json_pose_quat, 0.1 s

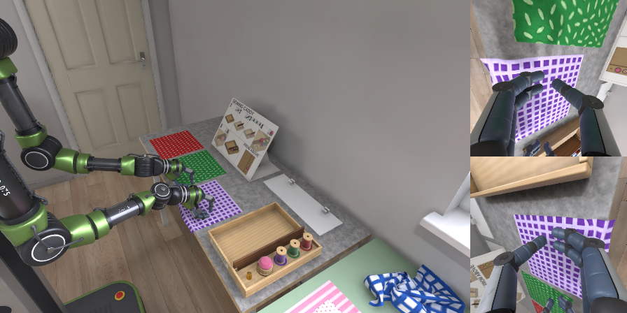R 577 -103 59, 51 0 -86, -86 1 -51, 8, tips 0 -12 143, 12 13 145, -12 13 145. L 577 95 59, 51 0 -86, 86 -1 51, 12, tips 0 14 145, 12 -15 146, -12 -15 146. Base. Camera 275 -824 837, 42 72 -56, 86 -51 0
{"right": {"position": [0.577, -0.103, 0.059], "rotation": [0.185, -0.679, 0.686, -0.186], "gripper": 0.008, "thumb": [0.000, -0.012, 0.143], "index": [0.012, 0.013, 0.145], "middle": [-0.012, 0.013, 0.145]}, "left": {"position": [0.577, 0.095, 0.059], "rotation": [0.186, 0.686, 0.679, 0.186], "gripper": 0.012, "thumb": [0.000, 0.014, 0.145], "index": [0.012, -0.015, 0.146], "middle": [-0.012, -0.015, 0.146]}, "base": [0.000, 0.000, 0.000]}

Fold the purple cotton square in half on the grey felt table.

{"right": {"position": [0.655, -0.101, 0.055], "rotation": [0.178, -0.681, 0.688, -0.179], "gripper": 0.010, "thumb": [0.000, -0.013, 0.144], "index": [0.012, 0.012, 0.145], "middle": [-0.012, 0.012, 0.145]}, "left": {"position": [0.656, 0.092, 0.054], "rotation": [0.178, 0.688, 0.681, 0.178], "gripper": 0.011, "thumb": [0.000, 0.015, 0.146], "index": [0.012, -0.014, 0.146], "middle": [-0.012, -0.014, 0.146]}}
